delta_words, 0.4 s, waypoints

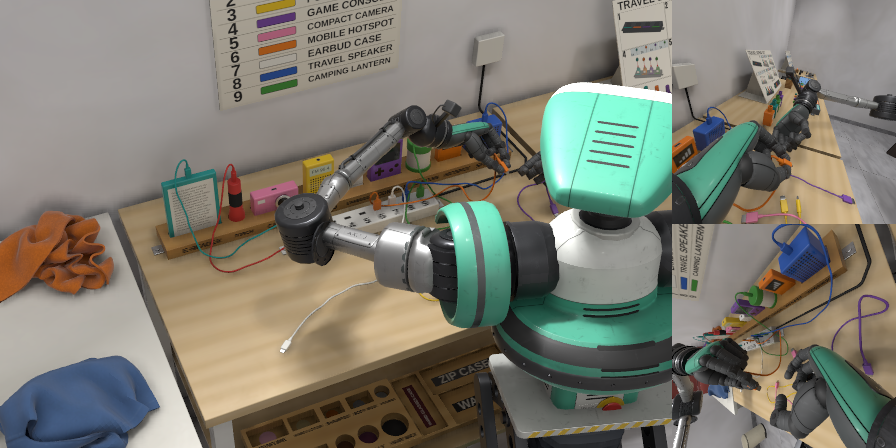R 395 1184 1463, -74 0 -67, -45 74 50, 13, tips 17 27 107, 17 67 108, 7 43 74, -10 40 66, -21 39 59. L 336 1158 1446, 65 65 -40, -59 8 -81, 0, tips 11 -42 123, 16 -59 126, 7 -46 63, -10 -43 56, -22 -42 51. Base. Camera 1324, 0 67 74, 100 -1 0

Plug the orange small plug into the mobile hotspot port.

R left 19 up 3 near 12 open 1t500500500i500500500m500500500r500500499l500500500 L right 0t504490497i502511497m500500500r500500500l500500500
